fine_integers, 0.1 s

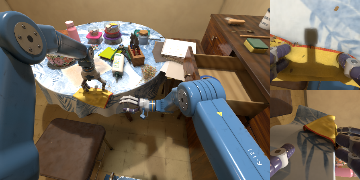R 554 137 729, 0 99 -17, 0 17 99, 59, tips 0 -39 145, 12 37 147, -12 37 147. L 616 313 777, 3 1 -100, 16 -99 -1, 70, tips 0 42 146, 12 -43 146, -12 -47 146. Head 9 47. Camera 153 11 1320, 66 10 -74, 15 -99 0
55417,13694,72945,-14,-24044,-20199,5903,0,-3866,14539,1151,3746,14655,-1152,3746,14655,61636,31268,77735,-31214,-2492,-450,6971,0,4221,14555,1152,-4255,14649,-1151,-4663,14634,1499,8195

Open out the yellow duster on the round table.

55478,13739,72880,-33,-24060,-20185,5970,0,-3953,14567,1151,3782,14658,-1151,3782,14658,59724,31174,77017,-31076,-4518,-294,6782,0,4221,14562,1152,-4162,14645,-1152,-4263,14734,1480,8201
